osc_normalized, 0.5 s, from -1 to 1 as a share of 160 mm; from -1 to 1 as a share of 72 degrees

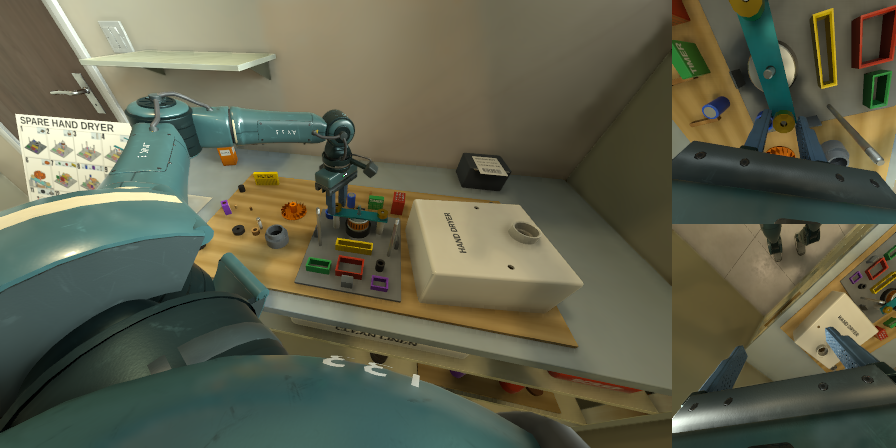R 391 -142 434, 0 0 -100, 0 100 0, 110. L 453 376 100, 1 1 -100, -100 -5 -1, 35. Base. Head 42 43. Camera 91 55 483, 54 49 -68, 67 -74 0

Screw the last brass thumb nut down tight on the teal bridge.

[0.000, 0.000, 0.000, 0.000, 0.000, 0.000, -1.00, 0.001, 0.000, 0.000, -0.002, 0.003, 0.806, 0.36, 0.000, 0.000, 0.000, 0.000, 0.000]
